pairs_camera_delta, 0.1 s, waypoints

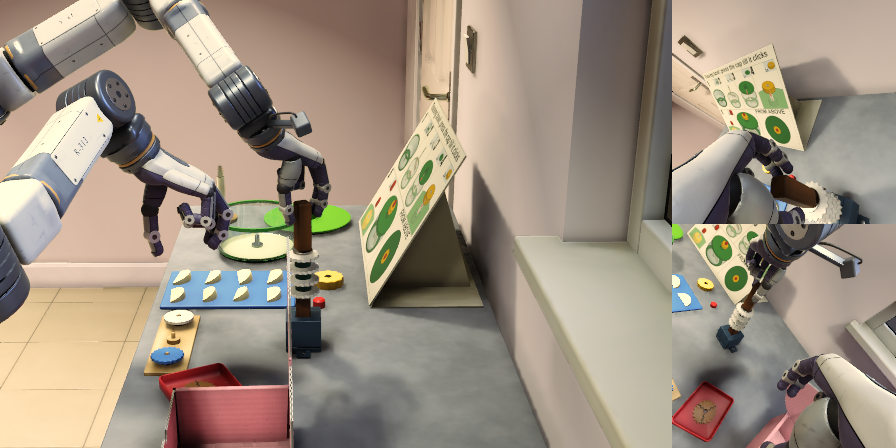R -199 23 1323, 0 94 34, 90 -15 42, 58, tips 15 10 124, 24 83 126, 7 83 125, -10 40 66, -21 39 59. L -52 -19 1552, 1 94 34, -67 26 -70, 37, tips 15 -20 125, 23 -72 125, 6 -73 125, -10 -40 66, -21 -39 59. Base. Camera 736, 0 -94 -34

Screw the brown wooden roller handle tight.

R: position x=+0 y=+0 z=+1 rotation rx=-0.1 ry=+0.3 rz=+0.4 grip=+1 thumb thumb_x=+0 thumb_y=+0 thumb_z=+0 index index_x=+0 index_y=+0 index_z=+0 middle middle_x=+0 middle_y=+0 middle_z=+0 ring ring_x=+0 ring_y=+0 ring_z=+0 little little_x=+0 little_y=+0 little_z=+0 | L: position x=-1 y=+2 z=+1 rotation rx=-0.5 ry=-40.0 rz=-13.2 grip=-1 thumb thumb_x=+0 thumb_y=+1 thumb_z=-1 index index_x=+0 index_y=+0 index_z=+0 middle middle_x=+0 middle_y=+0 middle_z=+0 ring ring_x=+0 ring_y=+0 ring_z=+0 little little_x=+0 little_y=+0 little_z=-1 | base forward=+0 left=+0 turn_left=+0.0
